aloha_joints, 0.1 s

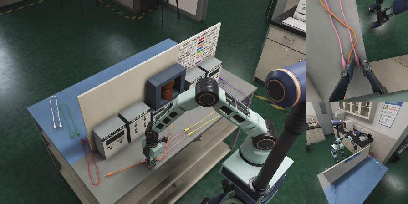R joints -41 46 0 101 6 31 -57, 409 344 842, 0 6 -100, -100 -6 0, 24. Torso joints 399. Base. Camera -190 854 2096, 53 -47 -70, -66 -75 0
[-0.718, 0.809, -0.009, 1.763, 0.103, 0.536, -1.002, 0.17, 0.399, 0.000, 0.000, 0.000]

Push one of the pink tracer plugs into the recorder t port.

[-0.715, 0.815, -0.008, 1.765, 0.103, 0.528, -1.005, 0.10, 0.398, 0.000, 0.000, 0.000]
